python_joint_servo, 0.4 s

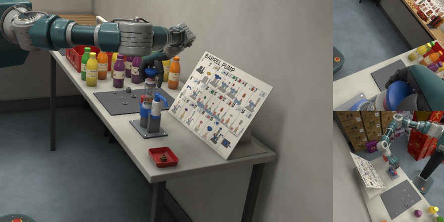R joints 108 66 -116 89 135 -77 -87, 483 -279 194, 0 0 -100, -18 98 0, 60, tips 15 9 125, 21 84 126, 4 85 126, -12 85 121, -27 87 109. Torso joints 678. Base. Camera -603 -1378 763, 67 62 -40, 71 -70 11
arm.servo_j([1.889, 1.145, -2.023, 1.549, 2.353, -1.339, -1.523])
arm.gripper.move(0.060)
arm.move_thumb(0.015, 0.009, 0.125)
arm.move_index(0.021, 0.084, 0.126)
arm.move_middle(0.004, 0.085, 0.126)
arm.move_ring(-0.012, 0.085, 0.121)
arm.move_little(-0.027, 0.087, 0.109)
torso.move(0.678)
base.move(0.000, 0.000, 0.000)

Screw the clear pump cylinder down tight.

arm.servo_j([1.813, 0.892, -1.980, 1.354, 2.267, -1.802, -2.228])
arm.move_ring(-0.012, 0.084, 0.121)
